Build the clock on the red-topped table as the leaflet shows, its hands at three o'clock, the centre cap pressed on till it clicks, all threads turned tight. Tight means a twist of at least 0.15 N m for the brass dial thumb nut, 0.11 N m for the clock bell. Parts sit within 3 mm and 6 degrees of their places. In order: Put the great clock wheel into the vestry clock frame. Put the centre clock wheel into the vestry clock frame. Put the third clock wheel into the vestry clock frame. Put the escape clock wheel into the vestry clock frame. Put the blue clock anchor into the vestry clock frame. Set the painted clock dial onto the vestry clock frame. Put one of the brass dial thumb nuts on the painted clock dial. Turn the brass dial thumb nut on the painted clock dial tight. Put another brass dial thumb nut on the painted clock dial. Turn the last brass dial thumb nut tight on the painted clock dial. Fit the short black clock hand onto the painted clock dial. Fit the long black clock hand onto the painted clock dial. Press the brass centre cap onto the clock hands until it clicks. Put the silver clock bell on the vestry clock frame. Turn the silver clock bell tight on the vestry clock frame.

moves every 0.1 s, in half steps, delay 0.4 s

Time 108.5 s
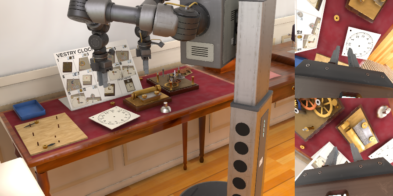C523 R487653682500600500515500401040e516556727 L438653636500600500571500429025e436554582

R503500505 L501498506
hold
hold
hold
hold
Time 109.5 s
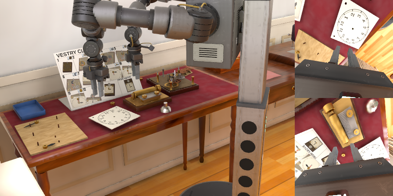C523 R476653665500600500532500405040e497556715 L436653611500600500582500443025e444554558

R481512428501472497500 L496502489502432499500
R480516431501470497500 L496502489499432498500
R481522437502472499500 L496502493499432498500
R484530442502476499500e488516429 L496502493502434499500
R486538450500480500500e491524439 L498502492502434499500
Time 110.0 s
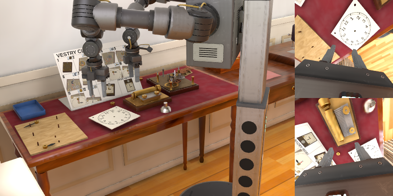C523 R474654657501600501543501410070e494556706 L436653610500600500596500472060e443556556

R488542457500482500500e494528444 L497504490499432498500
R491548466500486500500 L495504491499432498500
R493554474500488500500 L495506491499432498500e499510487
R495558482500492500500e499558478 L497506490499432498500e499510487
R497558490500496500500e500564488 L498508492499432498500e499510487
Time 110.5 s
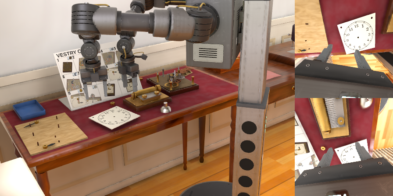C523 R469662640502600502564500423070e490563685 L435654607501600501593498538070e443560551

R500548496 L498510492501432497500
R500532500 L496510493501432497500
R500516500 L497510490499434498500
L497512490499432498500
L497516490499432498500
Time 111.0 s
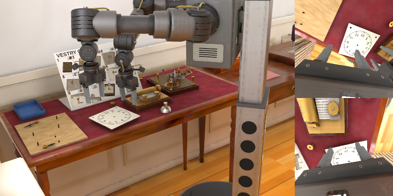C523 R468676635503600503569500428070e490576679 L434656605502600502554497584070e443563548

L495518491498432496500
L495522491498432496500
L495526491498434496500e500520496
L497536490499434498500e500524496
L498544492499436498500
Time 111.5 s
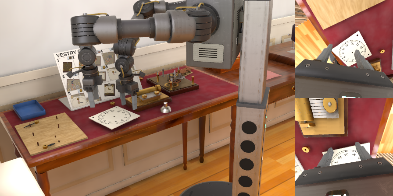C523 R468679635503600503569500428070e490577679 L433659602503600503496497600070e443569545

L498560492499446498500
L497566495499460498500
L499558498499476498500
L500538500
L501518502
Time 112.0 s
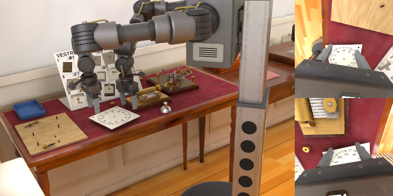C523 R468679635503600503569500428070e490577679 L432667600504600503446499584070e444574544

hold
hold
hold
R504508503 L504508503
R506518506e502522508 L507518505
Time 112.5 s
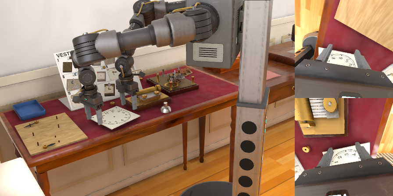C523 R468679635503600503569500428070e490577679 L431679600504600503430500572070e444583545

R506528506500498500500e504540511 L511528508
R504534503e505540504 L509532509501500502500
R502532499e503526494 L507530505
R498522496 L504522503
R499512498 L503514501
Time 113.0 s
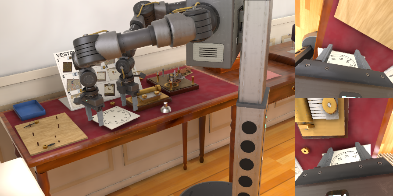C523 R468682635503600502570500428070e491581680 L433682600504600503430500572070e445585546

hold
hold
R500500500
hold
R498500496 L501500502
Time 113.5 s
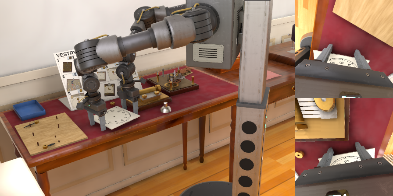C523 R468687635503600503570500429070e491585679 L434687601503600504430500572070e445589547

R494500494 L506500506
R491500491 L509500509
R490500490 L513498511
R486500487 L515500515
hold
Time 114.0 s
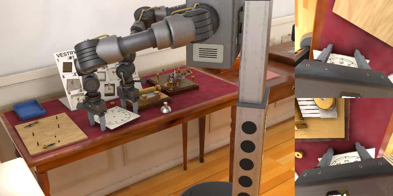C523 R468687635503600503570500429070e491586678 L434687602503600504430500572070e445589548

hold
hold
hold
hold
R488488486 L515488515
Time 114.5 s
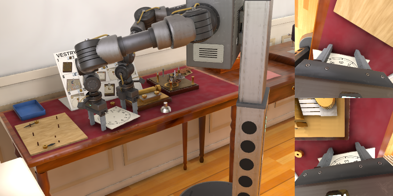C523 R468687635504600504570500429070e491586676 L434687601502600502429500571070e445589548

R489472488 L516474516
R490448490 L517450518
R493428492 L521432522
R498420501 L525424529
R504422507 L531426535e494456510
R509430516 L536432544e493446524
R515436524 L542438552e494444531
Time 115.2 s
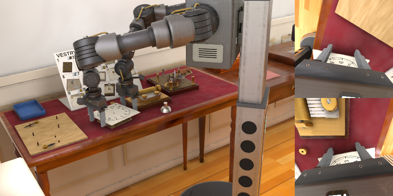C523 R468679635504600504570500429070e491580679 L434678602501600502429499571070e444584547

R522442531 L549446560e494452542
R528448539e508448560 L555452568e498454551
R532454546e514438563 L560458576e495460562
R538464552e517450568 L565466581e501462572
R540470556 L568474586e504464578
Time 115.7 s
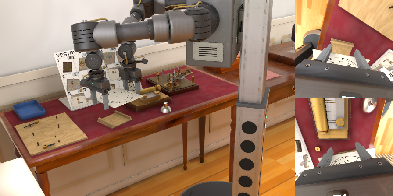C523 R474663643504600505571501429070e491568691 L440662609501600502429500571070e443571552

R541478557 L569480588e507474579
R541484557 L570486585
R538488552 L565490581
R525492537 L554494564
R513494520 L542498548
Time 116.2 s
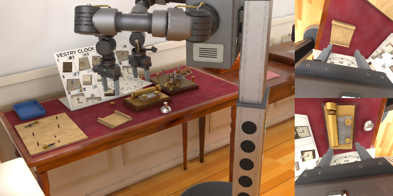C523 R485655658503600505571501429070e494558705 L451655624501600502429500571070e443562566

R501496502 L528498530
hold
hold
hold
B500500499
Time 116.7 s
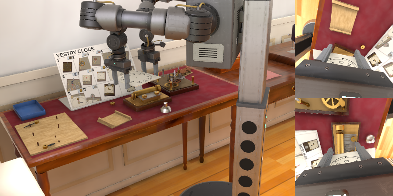C523 R495654671504600505571501429070e500556720 L461653637502600501429500571070e445561582

B501500496
B501500493
B501500491
B501500489
B502500487
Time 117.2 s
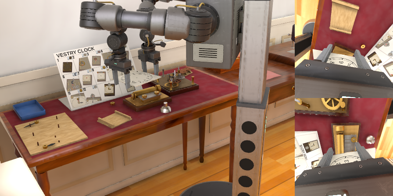C523 R495654671504600505570501429070e500557721 L461653638502600501430500571070e445561583

B502500485
B502500484
B503500484
B503500484
B502500484
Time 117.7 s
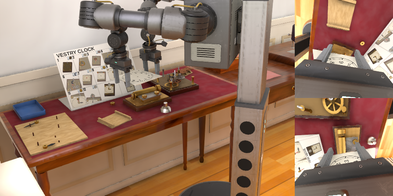C523 R497654675504600505567501426070e504557724 L461653643502600501433500574070e443561589

B502500484
B502500485
B502500487
B502500489
B501500491
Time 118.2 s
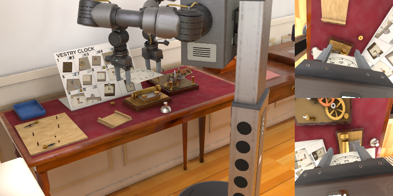C523 R499654680504600504562501422070e510557729 L462653651502600501438500578070e440561598

B501500494
B501500496
R486494488 B500500496
B501500487
B504500470
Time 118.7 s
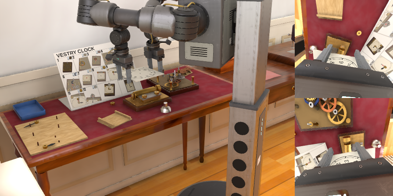C523 R501654684504600504559501419070e513557732 L463653656502600501441501581070e439561603

R487496493 L518498516505504496500 B507500455
B508500447
R487498495 L520500517 B507500450
L521498510 B506500461
B503500481
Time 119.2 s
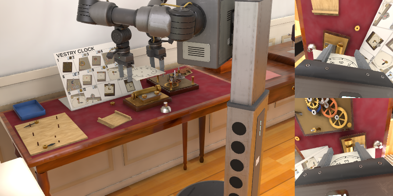C523 R505654688505600504554501416070e518556735 L464653663502600501446500584070e438561610

R482492484
R481494486 L516498503
hold
hold
hold
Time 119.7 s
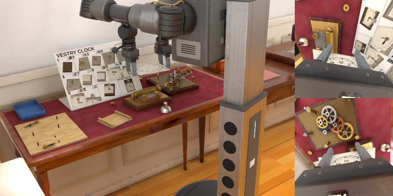C523 R513654700505600503542501409070e535557745 L470653680502600500458501591070e436561633

hold
hold
hold
hold
R494496500 L532498515
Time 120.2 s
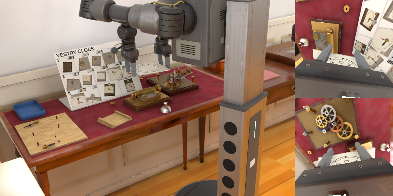C523 R513654700505600503542501409070e534557744 L470653680503600501458501591070e436561633

R508496507 L544498523504502495500
R527496521496500505500 L566498534504500495500
R543496533496498505500 L584498544
R555498540496498505500 L594500551504500495500
R558500540496498505500 L598502552504500495500e558498564
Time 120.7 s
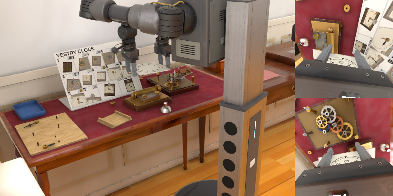C523 R515654701505600503542501409070e536557746 L472654681503600501458501591070e437561635

R558502540496498505500 L598504552505498494500e564488564
R556504539496498505500 L595506549e565494560
R554510539496498505500 L594510550505500494500
R552518538496498505500 L591518548504500495500
R540522530496498505500 L579522540504500495500
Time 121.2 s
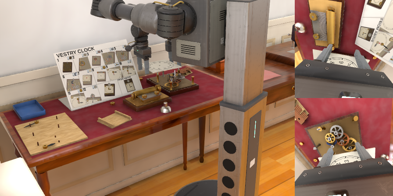C523 R530655711505600503545501411070e547557755 L487654689502600500455501589070e446562646

R525526520e545524518 L563528531
R506528505e517518507 L542528518
R491524495e503518503 L528526511507502495500
R484514491e497514500 L520514507
Re500510500
